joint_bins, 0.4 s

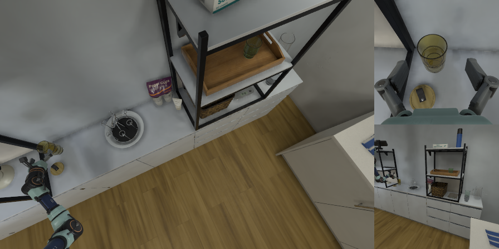R joints -18 9 90 -19 -42 -158, 578 139 195, 86 6 -50, 7 -100 0, 96. Torso joints 402. Base. Camera 27 -597 1224, 30 -12 -95, -45 -89 -3

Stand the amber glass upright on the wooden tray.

125 135 102 112 143 148 255 128 128 128 128
